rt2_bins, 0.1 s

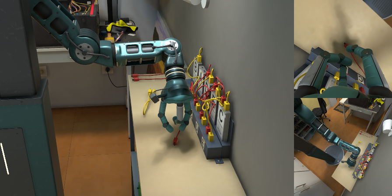R -24 -479 62, -19 0 -98, 98 7 -19, 20, tips 0 15 120, 16 9 153, -19 11 153. Base. Camera -957 -283 688, 87 -10 -48, -11 -99 0

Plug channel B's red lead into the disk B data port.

0 128 129 125 127 121 115 221 128 128 128 128 128 128 128 128 128 128 128 128
